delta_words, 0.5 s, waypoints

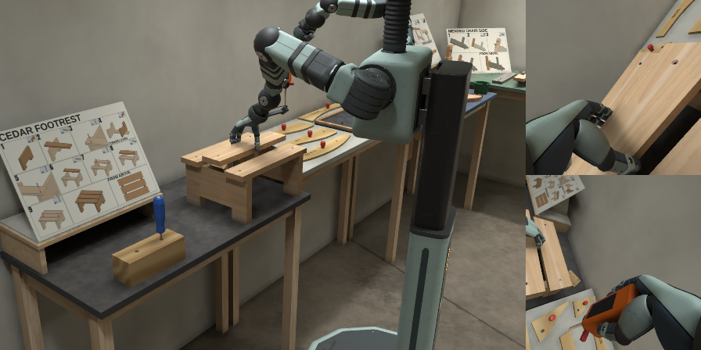R 86 431 2051, -1 100 0, -97 -1 24, 36, tips 6 15 103, 18 62 105, 3 64 105, -11 67 102. L -41 639 1808, -1 100 -3, 78 -1 -63, 70, tips 12 1 104, 18 -81 105, 4 -82 105, -10 -82 102. Base. Camera 832, 1 38 92, 100 -2 0

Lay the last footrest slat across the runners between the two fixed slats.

R up 1 tipaway 0 close 15t505537486i499480494m501488496r500495499 L left 2 down 17 tipaway 0 close 15t499485500i500512501m501504500r500502500 B500500500
